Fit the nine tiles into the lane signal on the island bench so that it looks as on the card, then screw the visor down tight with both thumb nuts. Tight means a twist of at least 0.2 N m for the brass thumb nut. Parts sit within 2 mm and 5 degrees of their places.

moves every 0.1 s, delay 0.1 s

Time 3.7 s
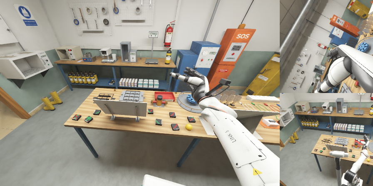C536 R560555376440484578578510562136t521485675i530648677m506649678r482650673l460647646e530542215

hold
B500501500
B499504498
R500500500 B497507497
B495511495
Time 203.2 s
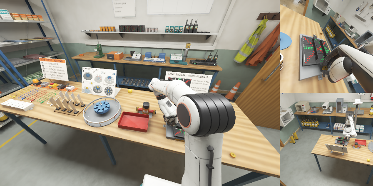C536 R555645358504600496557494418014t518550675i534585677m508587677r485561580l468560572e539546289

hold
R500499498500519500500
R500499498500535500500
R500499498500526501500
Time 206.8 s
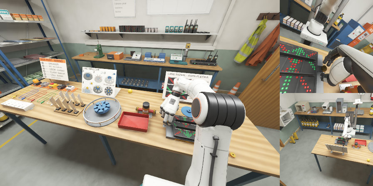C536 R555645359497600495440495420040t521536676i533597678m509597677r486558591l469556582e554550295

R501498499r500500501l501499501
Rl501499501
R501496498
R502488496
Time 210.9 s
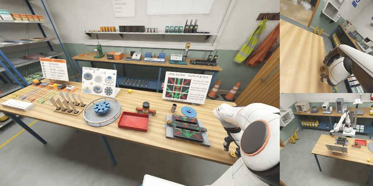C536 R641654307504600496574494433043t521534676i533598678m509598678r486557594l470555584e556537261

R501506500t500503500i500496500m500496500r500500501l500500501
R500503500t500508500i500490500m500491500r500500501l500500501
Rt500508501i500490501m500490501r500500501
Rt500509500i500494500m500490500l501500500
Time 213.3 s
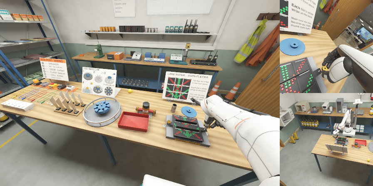C536 R617637343506600501593494537016t522547676i534584678m509584678r486561580l469559572e541535240

R500502500501500501500
Rt501512497i499493498m500495498
Rt501510497i499494498m500496498
hold
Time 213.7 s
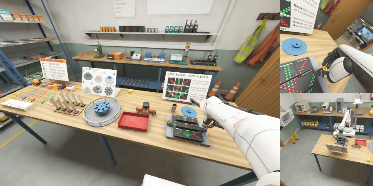C536 R616639344505600502592495538016t522547676i534584678m509584678r486561580l469559572e542535241

hold
hold
hold
R500502500
R500505500
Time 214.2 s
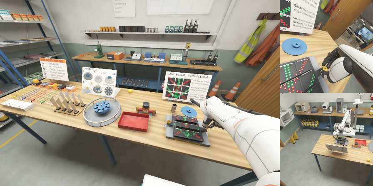C536 R616639344505600502592495538016t522547676i534584678m509584678r486561580l469559572e542535241

R500505499
R500504499
R500503500
R500503500
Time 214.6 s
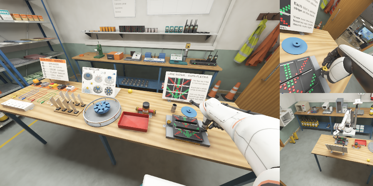C536 R616641344504600502592495538016t522547676i534584678m509584678r486561580l469559572e542535242

R500504500
R500504499
hold
hold
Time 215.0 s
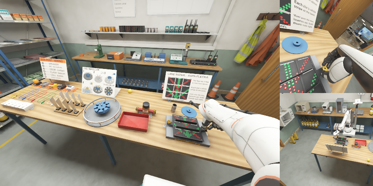C536 R616643344504600502592495538016t522547676i534584678m509584678r486561580l469559572e542535243

R500499500
hold
Rt501511497
R500501499t501512497m500495498
R499502499
R500502499
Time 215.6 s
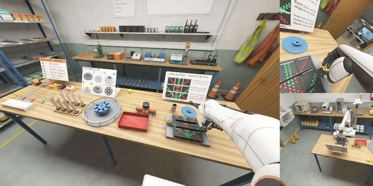C536 R616643344504600502592495538016t522547676i534584678m509584678r486561580l469559572e543535243

R500502499500503500500
R500502500499517500500
R500502500499532499500t501514496i498493498m500494498
R500502501500541499500t501515496i498491498
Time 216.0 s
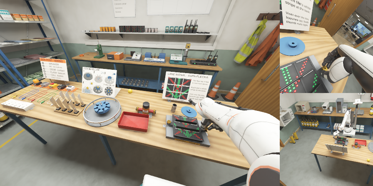C536 R616644344505600501598495521016t522547676i534584678m509584678r486561580l469559572e544535245

R500502501499544500500t502517495i498491497m500493497
R501502501499547500500
R501502501499549500500t502516495
R501502501499551500500
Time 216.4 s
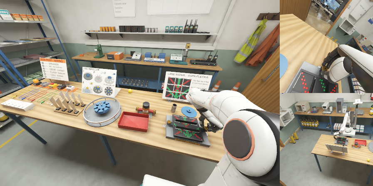C536 R616644344505600499589495455015t521547676i534583678m509584677r486561580l469559572e550536264

R501502501499551501500
R501502501499552501500t503517495
R502502500499552501500
R502502500500552501500
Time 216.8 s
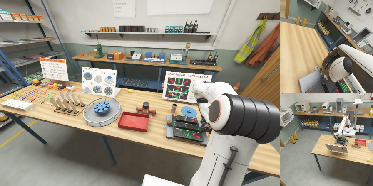C536 R616644344503600495531495405015t521547676i534584678m509584678r486561580l469559572e560545285

R502502500500552501500
R501502500500552501500
R501502499500551501500
R501502499501549501500
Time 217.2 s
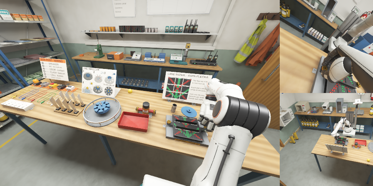C536 R616644344499600495455495411015t522548676i534584678m509584678r486561580l469559572e573555295

R501501498501547500500
R501501498501544500500
R501501498502539501500t502512497i498492498m500494498
R500500498502523501500t501504499i499497499m500498499
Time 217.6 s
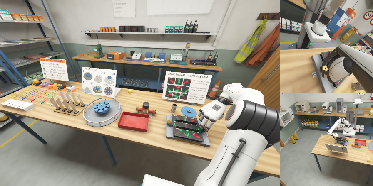C536 R617644344496600496409495460015t522548676i534584678m509584677r486561580l469559572e581556291

R500499499502505500500t500499500i500501500m500501500
R500498500501485500500t500499500m500501500
R499498500501468500500t500498500i500502500m500502500
R499499501500459500500t500498500i500502500m500502500
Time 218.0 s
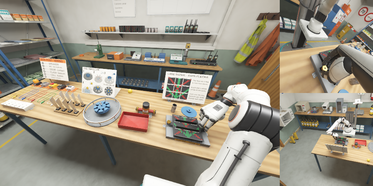C536 R617644344495600498410495457019t522546676i534587678m509586678r486561580l469559572e582555289

R499499500499455500500t500494500i500507500m500506500r500499502l500499502
R498499500499452500500t500491500i499511499m500511499r500500505
R498499500499450500500i499508499r500497508l501497507
R498499500499449499500i500504500m500505500r500499504l501499504
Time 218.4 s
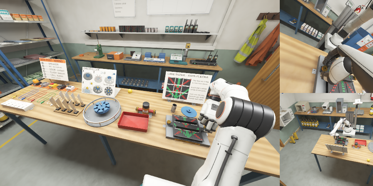C536 R617643344497600496458496409035t522539676i534595678m509595677r486561583l468558574e575555294

R498499500499449499500m500500501r500496506l501498507
R497499499499448499500r500497505l501499506
R498498499499449499500
R498498499500449499500r500500503
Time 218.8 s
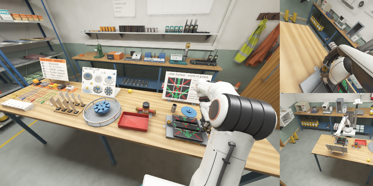C536 R616644344501600495534495406040t521536676i534597678m509597678r486556591l470555583e563548289

R498498498500449499500r500501502l500500501
R498498498500449499500r500501502
R499499498500451500500
R499500498501453500500
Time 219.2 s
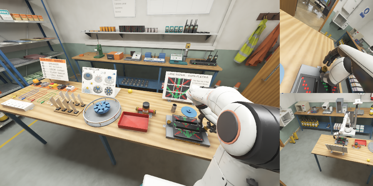C536 R616644344504600497590495457040t521536676i534597678m509597678r486557593l469556584e552538270

R499500498502455500500t500501501i500497500m500497500
R498500497501457500500t500507501i500491500m500491500
R499500497501461500500t500511500i500488500m500488500
R500499498502476499500t500509500i500492500m500493500
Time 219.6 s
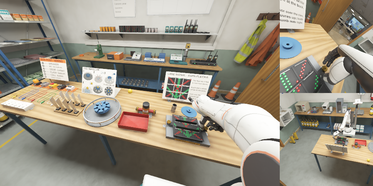C536 R616644344504600499597496523030t522540677i534592678m509591678r486557594l469556584e546535250

Rt500506499i499497499m500498499r500500499l501500499
Rt501511497i499496498m500496498r500500496l501501497
R500500500t501515495i498493497m500494497l501501496
R500499500501503500500i499493498r500500496l501501496
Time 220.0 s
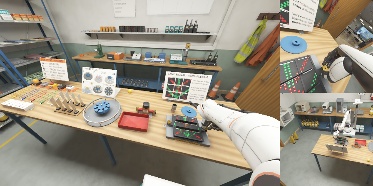C536 R616644343505600501593495536018t522547676i534586678m509585677r486557591l470556582e543535244

R500499501500517500500t501514496i499493498m499495498r500500496l501501496
R500499501500533500500t501512496r500500496
R501499502500541500500t501510497i499495499m500497499r500501496l500501497
R501499502499545500500t502512496i499494498m500496498r500501496l500500497
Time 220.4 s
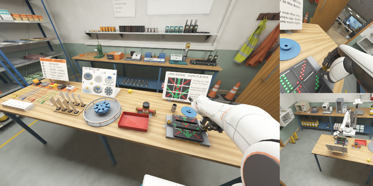C536 R616644344505600501600495503016t521547676i534586677m508584677r486557586l470557578e546535249

R501499501499547500500t503515496i499494498m500496498r499501496l500501497
R501499501499549500500m500495498r499501496l500501497
R501499501499550500500t503516495i498493498l500501497
R502500501499550500500m500494498r500502498l500501498
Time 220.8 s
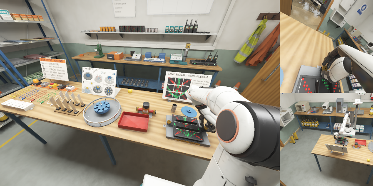C536 R616644344505600497577495436016t521547676i534585677m509584677r486558581l469559574e553538271

R502500501499551501500
R502499500500552501500
R502500500500552501500t503515496i499492498r499502499
R502500500500551501500
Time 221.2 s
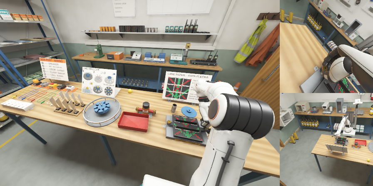C536 R616644344502600495510495401016t521548676i533586678m509584677r486560580l469559573e563548290

R502500499500551501500
R502500498501551501500
R502500498501549501500
R501500498501546501500
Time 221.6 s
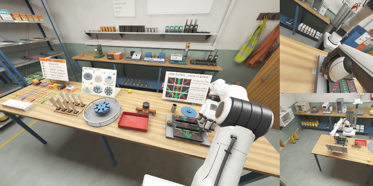C536 R616644344498600495438495422016t521548676i534586678m509584677r485561580l469560572e576556295

R501499498501543500500
R501499498502538500500t501511497i499493498m500495498
R500499498502523501500t500504499i499498499m500498499
R500498498502506501500t500499500i500501500m500501500
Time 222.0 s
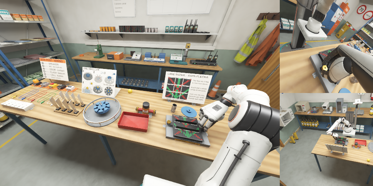C536 R617644344496600497405495470016t521548676i534586678m509584677r485561580l469560572e582555289

R500497499502485500500t500499500i500502500m500501500
R499497500501468500500t500499500i500502500m500502500
R498498501500459500500t500498500i500502500m500502500
R499500500499455500500t500494500i500505500m500506500r500499502l500499502
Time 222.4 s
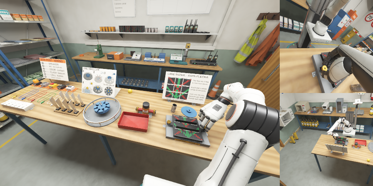C536 R617644344496600498418495443020t521546676i534588678m509587677r485561580l469560572e581556290

R499500500499453500500t500489500i500508500m500511500r500500505l500500504
R498499500499450500500t500492500r500498505l500498505
R497499500499449499500m500505500r500497509l501497508
R497499499499449499500r500498507
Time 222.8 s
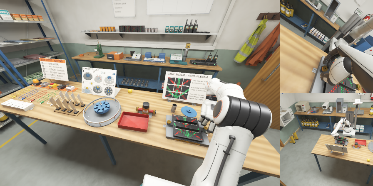C536 R617644344498600496477495403039t521536676i534596678m509598677r485559585l468558577e573554294

R498499499499448499500r500499507l501499505
R499498499499448499500r500500503
R498498499500450499500r500500502l501500502
R498498498500450499500r500500501
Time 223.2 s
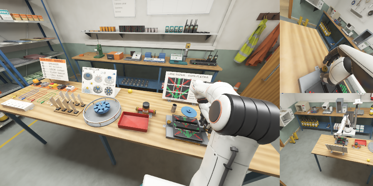C536 R616644344502600495552495415040t521536676i534597678m509598677r486557593l469556583e560545285

R498499498500449500500
R499499498500450500500
R499499498501453500500
R498500497501455500500t500502500i499497500m500498500
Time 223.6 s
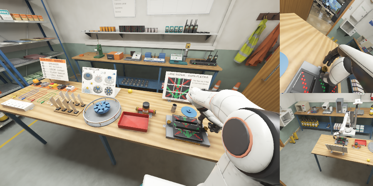C536 R616644344504600497597495474040t521536676i534597678m509598677r486557593l470556584e551537265

R499501497501457500500t500508500i499491500m500493500
R499500498502461500500t500511500i500488500m500489500
R500499499502477500500t500510500i500493500m500489500
R500499499502493499500t500503500i500494500m500496500
